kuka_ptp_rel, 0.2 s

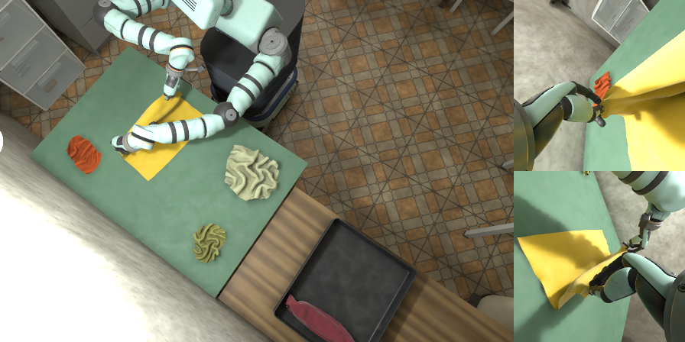R joints 135 42 -76 115 123 -127 130, 508 -1 104, 1 -28 -96, 98 17 -4, 0, tips 11 31 104, 18 40 105, 6 42 105. L joints 111 28 -38 47 101 -81 -12, 773 -9 94, 22 -6 -97, -37 92 -14, 0, tips 14 -51 99, 17 -62 105, 5 -28 99. Torso joints 39. Base. Camera 798 600 1245, -20 -15 -97, -57 82 -1

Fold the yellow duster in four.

R: PTP_REL {A1 2.26, A2 -4.99, A3 -3.38, A4 -3.80, A5 0.79, A6 -0.92, A7 1.76}
L: PTP_REL {A1 -2.28, A2 1.85, A3 1.44, A4 2.03, A5 1.32, A6 0.32, A7 -0.71}
